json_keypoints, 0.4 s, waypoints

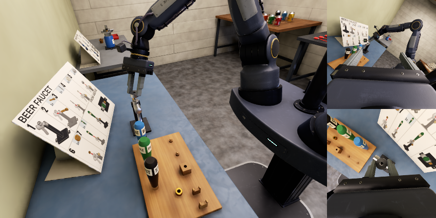R 559 -251 995, 35 29 -89, 63 -77 0, 33. L 321 233 1192, 32 -95 -7, -84 -31 44, 110. Base. Camera 610 324 1320, -21 -78 -59, -95 31 -7
{"right": {"points": [517.2, -285.5, 1102.3, 542.0, -230.2, 995.4, 575.6, -271.4, 995.2]}, "left": {"points": [282.8, 346.1, 1199.9, 266.0, 212.2, 1220.0, 375.5, 253.1, 1163.1]}, "base": [0.0, 0.0, 0.000]}

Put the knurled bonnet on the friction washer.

{"right": {"points": [517.7, -286.3, 1078.8, 552.4, -243.3, 971.8, 565.1, -258.7, 971.6]}, "left": {"points": [282.9, 346.9, 1199.8, 266.1, 213.0, 1219.8, 375.7, 253.9, 1163.0]}, "base": [0.5, -0.1, 0.000]}
